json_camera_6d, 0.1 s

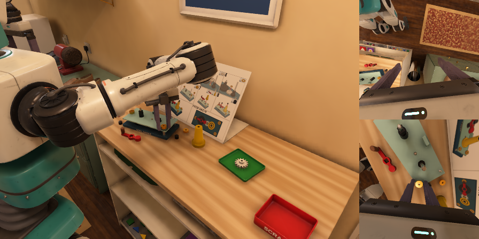R -66 26 979, 4 84 54, 93 -22 29, 31. L -619 -230 982, 3 84 54, -89 -22 40, 128. Base. Camera 1454, -3 -84 -54
{"right": {"position": [-0.066, 0.026, 0.979], "rotation": [-0.361, -0.495, 0.790, 0.932, -0.224, 0.286], "gripper": 0.031}, "left": {"position": [-0.619, -0.230, 0.982], "rotation": [-0.456, 0.497, -0.738, -0.889, -0.224, 0.399], "gripper": 0.128}, "base": [0.000, 0.000, 0.000]}

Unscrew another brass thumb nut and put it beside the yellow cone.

{"right": {"position": [-0.066, 0.025, 0.978], "rotation": [0.136, -0.540, 0.830, 0.990, 0.045, -0.133], "gripper": 0.031}, "left": {"position": [-0.619, -0.230, 0.982], "rotation": [-0.456, 0.497, -0.738, -0.889, -0.224, 0.399], "gripper": 0.128}, "base": [0.000, 0.000, 0.000]}
